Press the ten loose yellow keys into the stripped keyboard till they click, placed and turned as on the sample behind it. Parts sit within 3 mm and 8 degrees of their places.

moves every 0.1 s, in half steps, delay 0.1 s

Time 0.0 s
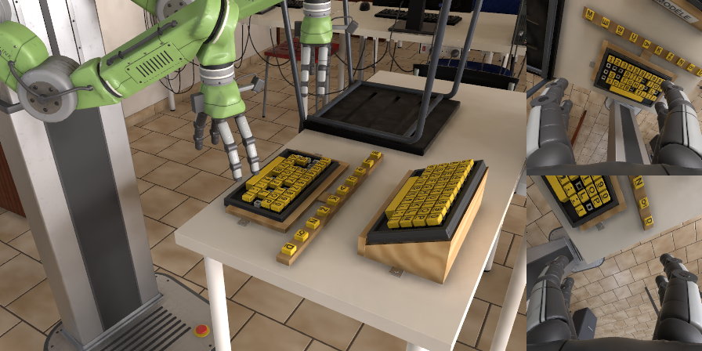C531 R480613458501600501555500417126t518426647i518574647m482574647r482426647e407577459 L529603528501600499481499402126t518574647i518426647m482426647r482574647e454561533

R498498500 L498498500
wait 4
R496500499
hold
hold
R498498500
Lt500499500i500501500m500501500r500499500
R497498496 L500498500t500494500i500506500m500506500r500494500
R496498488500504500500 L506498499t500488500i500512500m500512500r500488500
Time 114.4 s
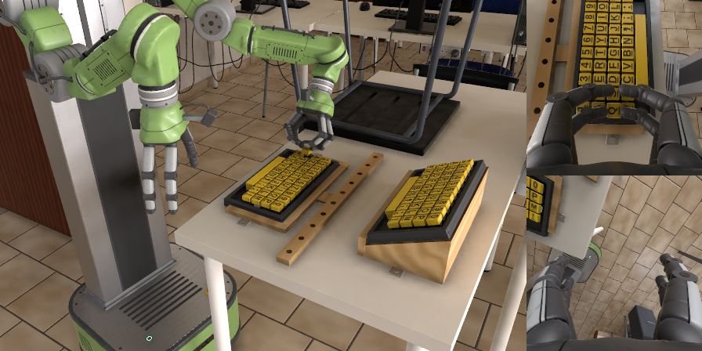C531 R459613435502600500489501401126t518426647i518574647m482574647r482426647e404578483 L523651533469582452416500555006t518513630i518491629m482484631r482516631e469576573

Li500508495m500514492r500486492
L498500500t500495498i500507496m500516491r500483491
L500504500t500492495i500512492m500524484r500476484
L500510498t500495496i500508495m500520487r500480487
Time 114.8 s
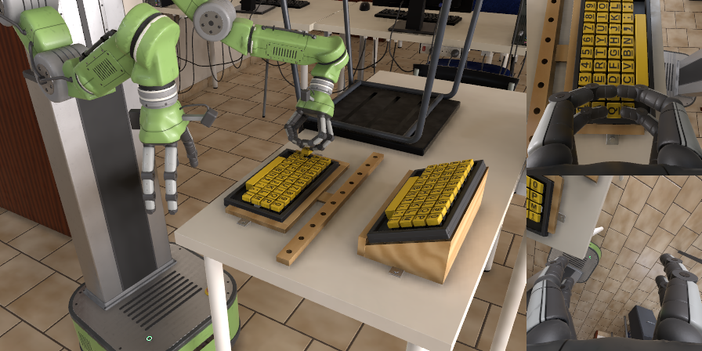C531 R459613435502600501489501401126t518426647i518574647m482574647r482426647e404578483 L523651533469582452416500554000t518509627i518496626m482484631r482516631e469576572

L500510498502500500500t500499499i500503499m500514492r500485492
L498508500t500503502i500497502m500508496r500492496
L500506500t500506503i500493503m500504498r500496498
L498508500i500493503
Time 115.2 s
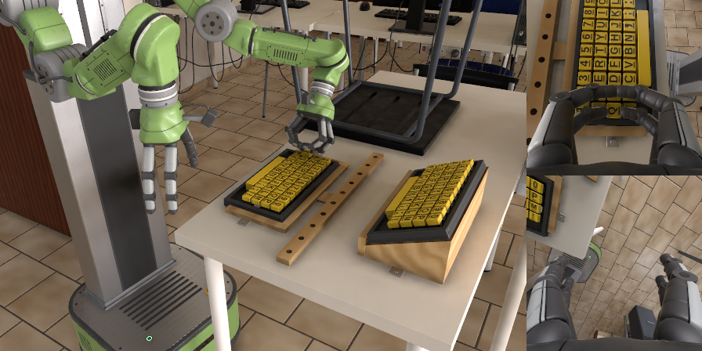C531 R459613435502600501489501401126t518426647i518574647m482574647r482426647e404578483 L523653533469583453416500554000t518510628i518495627m482484631r482516631e470576572

L496512499t500496498i500505497m500515492r500485492
L494516499t500487492i500518488m500524484r500475484
L492520499t500484490i500522483m500529479r500470479
L491520497t500489492i500517486
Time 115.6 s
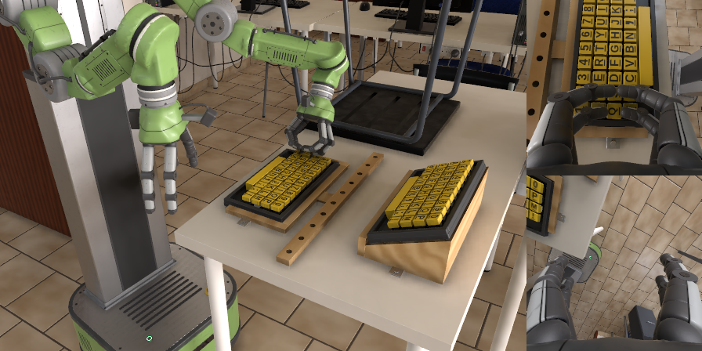C531 R459613435502600500489501401126t518426647i518574647m482574647r482426647e404578483 L523655532470583453416500554000t518507626i518496626m482484630r482517630e470577572

L492514499t500496496i500509492m500522486r500477486
L494508501t500507503i500494501m500507496r500492496
L496504501t500515506i500482505m500496500r500503500
L496502503t500515506i500481506m500494501r500505501
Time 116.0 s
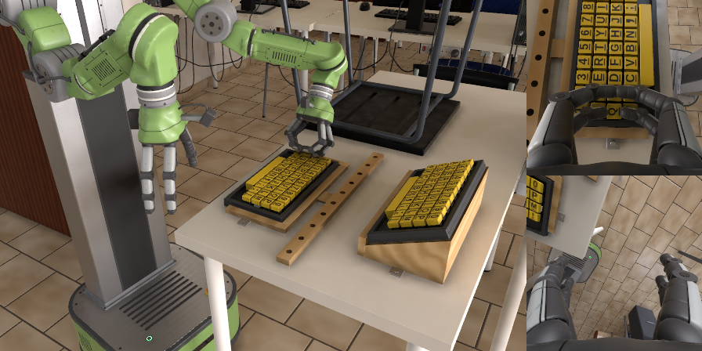C531 R459613435502600501489501401126t518426647i518574647m482574647r482426647e405578483 L523655532470583454416500554000t518511627i518494625m482484630r482517630e470577572

L498500502t500509502i500486504m500493501r500506501
L496498503498500500500m500493502r500506502
Lt500500499i500498500m500494502r500506502
L496498501
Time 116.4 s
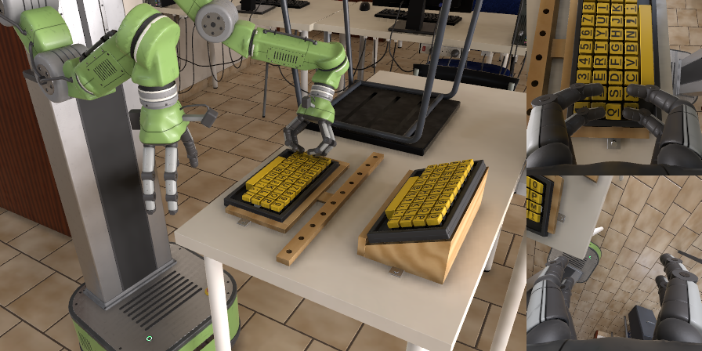C531 R459613435502600500489501401126t518426647i518574647m482574647r482426647e404578483 L523655532470583453416500554029t518523631i518477631m482478630r482522630e470577572

L498492500t500499500e498504500
L498488500t500495500i500503500m500501501r500499501e496504501
L498484500t500494500i500505500m500505500r500495500
L498484500i500505500r500494499
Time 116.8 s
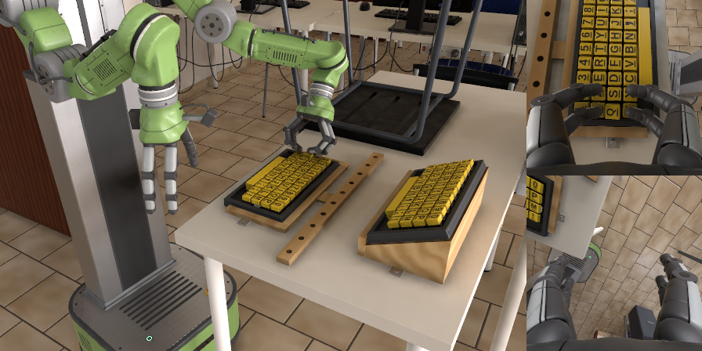C531 R459613435502600501489501401126t518426647i518574647m482574647r482426647e405578483 L523653532470583453416500554025t518520630i518479631m482477631r482523631e469577572

L498488500i500504500m500506499r500494499
Lt500499498i500506497m500507496r500493496
Lt500502500i500501500m500502500r500498500
Lt500500499i500504498m500504498r500496498
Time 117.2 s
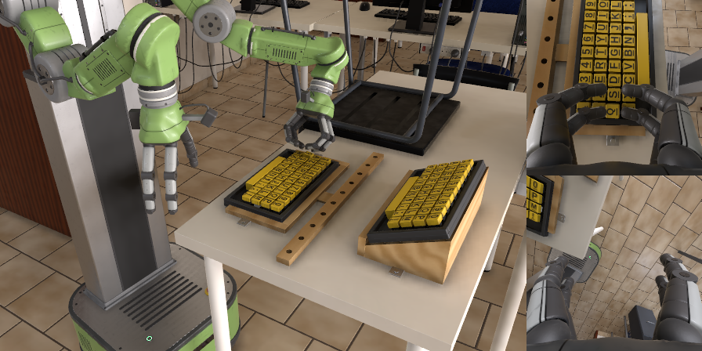C531 R459613435502600501489501401126t518426647i518574647m482574647r482426647e404578483 L523651532470583453416500554015t518516629i518485629m482484629r482515629e468577572

Lt500500502i500500502m500500502r500500502
L502500500t500496501i500503501m500504501r500496501
L504502499t500495501
Lt500499500i500501500m500501500r500499500
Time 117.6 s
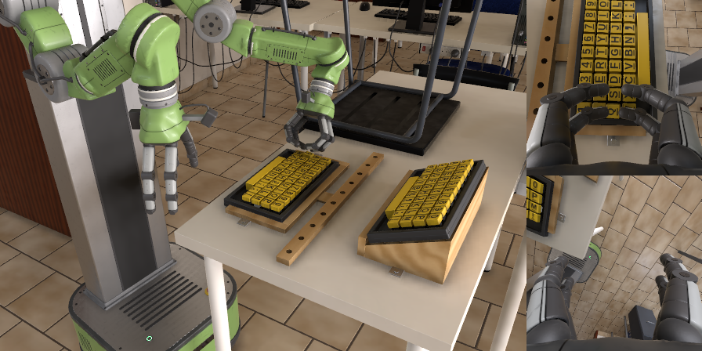C531 R459613435502600501489501401126t518426647i518574647m482574647r482426647e404578483 L523652532469583453416500554010t518513631i518487630m482487630r482512630e469577572

L500502500t500497498i500506497m500505497r500495497
L500504500t500500499i500501500m500501500r500499500
L498506500t500496498i500505498m500505498r500495498
L494510501t500499501i500498501m500499501r500501501
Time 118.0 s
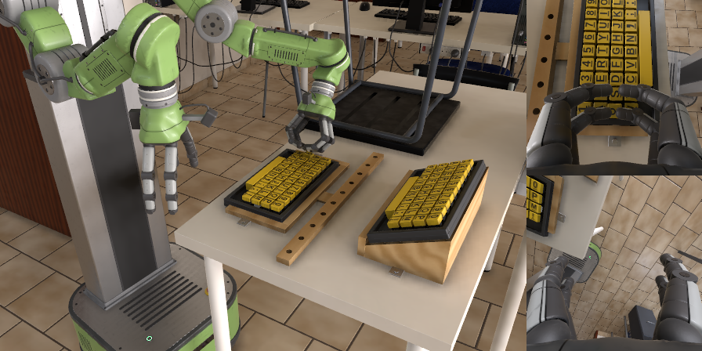C531 R459613435502600501489501401126t518426647i518574647m482574647r482426647e404578483 L524653532470583453416500554006t518512629i518490629m482490629r482510629e470577572

L490514502t500499500i500502499m500502499r500498499
L490516500t500501502i500498502m500498502r500503502
L488520500m500498502
L486522498498502502500t500500501i500498501m500497503r500504504
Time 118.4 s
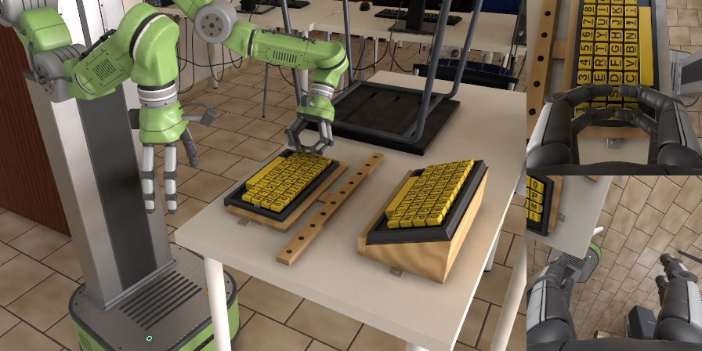C531 R459613435502600500489501401126t518426647i518574647m482574647r482426647e405578483 L523654532471583453416501554006t518512631i518489631m482491628r482509627e469578572

L484522499m500496504r500504505
Lm500496505r500505506
L486520498r500506506
Lm500495506r500507507
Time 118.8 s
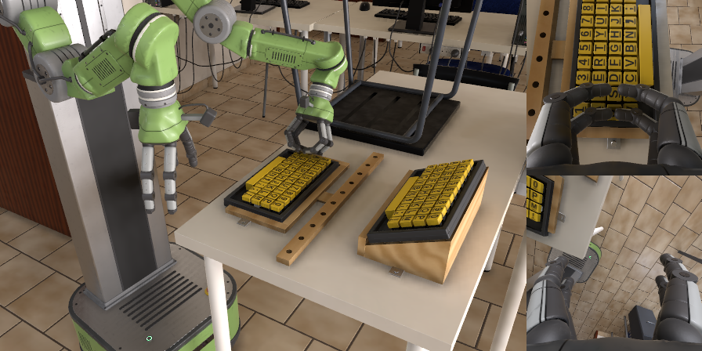C531 R459613435502600500489501401126t518426647i518574647m482574647r482426647e405578483 L523654532471584453416501555007t518511631i518489630m482491627r482509627e469578572

Lm500495507r500507508
Lm500494507r500508508
L483522495m500493508r500509509
L483524493
L485518492m500493507r500509507
L483518493
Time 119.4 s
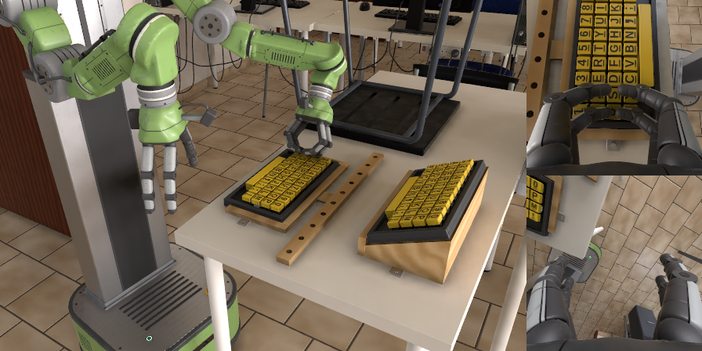C531 R459613435502600500489501401126t518426647i518574647m482574647r482426647e405578483 L522655532471584454416501555007t518511631i518489630m482490630r482510629e469578572

Lm500492507r500509508
hold
Lm500491507r500510508
L485520494
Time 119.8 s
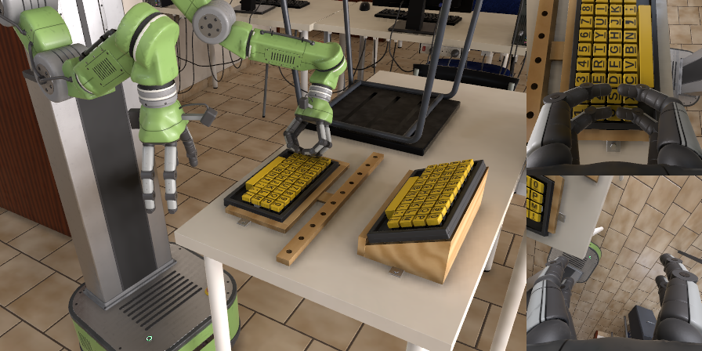C531 R459613435502600500489501401126t518426647i518574647m482574647r482426647e405578483 L522655531471584453416501555007t518511631i518489630m482490630r482510630e469578572

L487516496m500491507
L494500501
L503482506499498504500t500503499i500498500m500488506r500513507
L506470499500488502500t500508500i500492500m500482504r500519505
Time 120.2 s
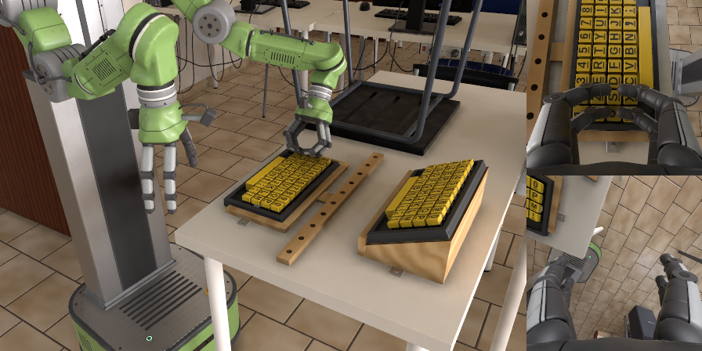C531 R459613435502600500489501401126t518426647i518574647m482574647r482426647e405578483 L522654531470583453416501555007t518511631i518489630m482486634r482513633e469577572

L504462487500478500500t500513500i500487500m500484498r500521499
L502456473502464498500t500516501i500483500m500489495r500512495
L504454463506452497500t500516504i500482506m500490501r500509500
L507456456508446497500t500514509i500485511m500488510r500510509
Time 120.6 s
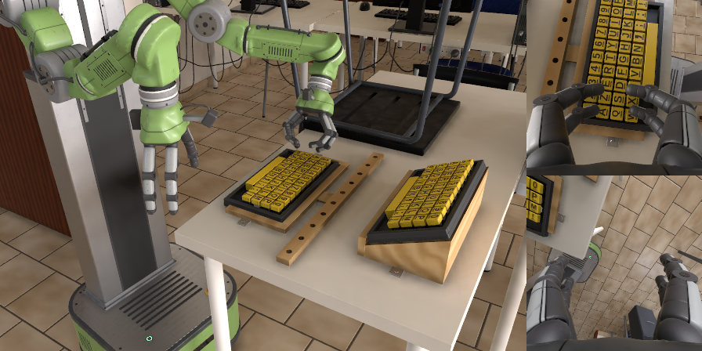C531 R459613435502600500489501401126t518426647i518574647m482574647r482426647e404578483 L524646528480584450407500537037t518527631i518474631m482469633r482533633e461576573

L509458456508446499500t500517514i500483514m500486513r500512512
L509458456506448499500t500517511i500482510m500485509r500515509
L511460456506448499500t500518506i500481505m500484504r500516504
L509460456508446501500t500517501i500482501m500483501r500517501
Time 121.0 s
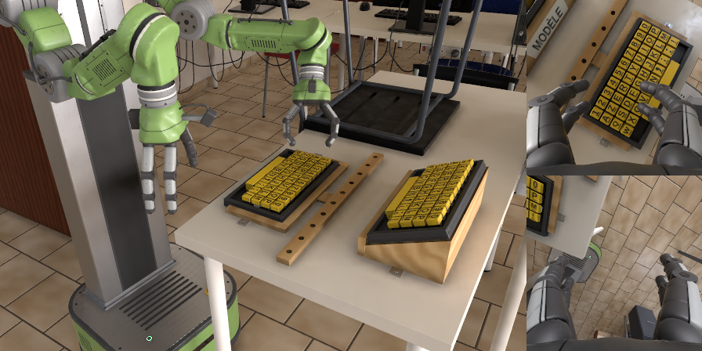C531 R459613435502600501489501401126t518426647i518574647m482574647r482426647e405578483 L527637517502588452400500495087t518551647i518448646m482448646r482552646e453575574

L510460458508446501500t500518499i500482500m500482500r500518500
L510458458506446501500t500515500i500483500m500483500r500517500
L508460458507446503500i500489500r500511500e509494491
L510460458507446503500t500506500e518492485
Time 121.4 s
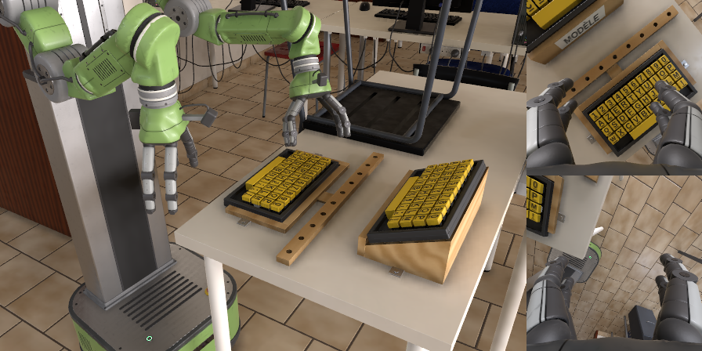C531 R459613435502600500489501401126t518426647i518574647m482574647r482426647e405578483 L529629510516590460408500461126t518571647i518428646m482428647r482572646e453572573

L510462458507446503500e523490476
L508464460507448505500t500501500
L506466465505448505500
L506472473505456505500
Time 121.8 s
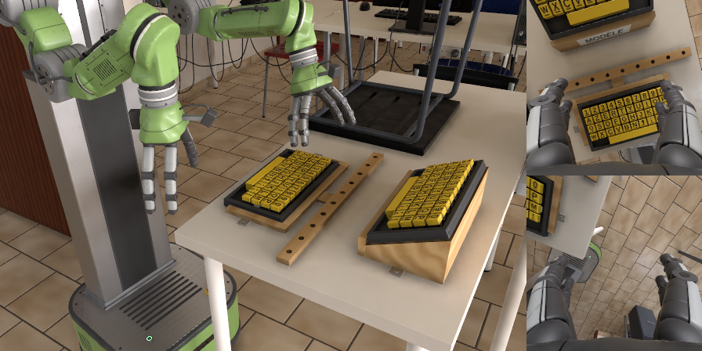C531 R459613435502600501489501401126t518426647i518574647m482574647r482426647e405578483 L532622501526593474429500430126t518574647i518426646m482426647r482574646e458570568

L503478481503466506500
L502486489503480504500
L499494496
hold
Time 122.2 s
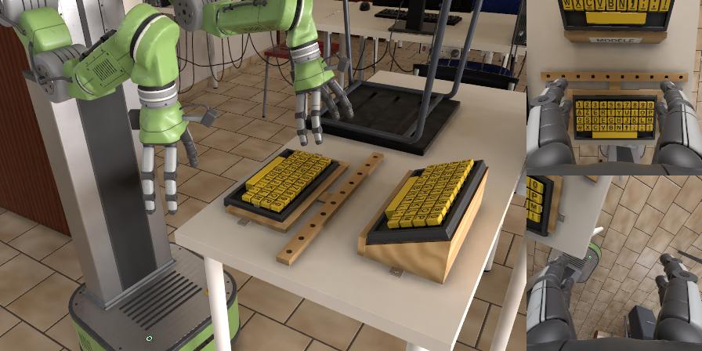C531 R459613435502600501489501401126t518426647i518574647m482574647r482426647e404578483 L533618498528594482445500416126t518574647i518426646m482426647r482574646e461567564

hold
hold
hold
hold
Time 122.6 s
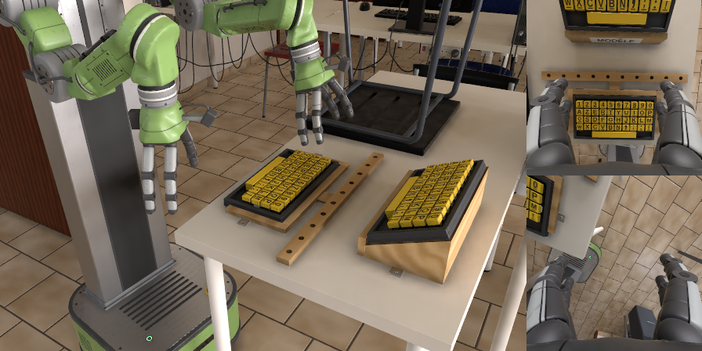C531 R459613435502600501489501401126t518426647i518574647m482574647r482426647e404578483 L533618498528594482445500416126t518574647i518426646m482426647r482574646e461567564

hold
hold
hold
hold
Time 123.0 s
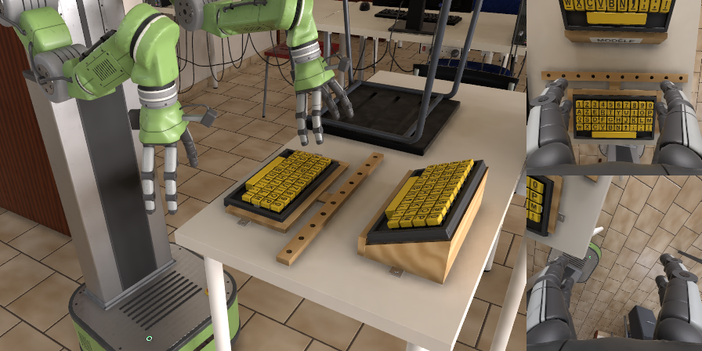C531 R459613435502600501489501401126t518426647i518574647m482574647r482426647e404578483 L533618498528594482445500416126t518574647i518426646m482426647r482574646e461567564

done
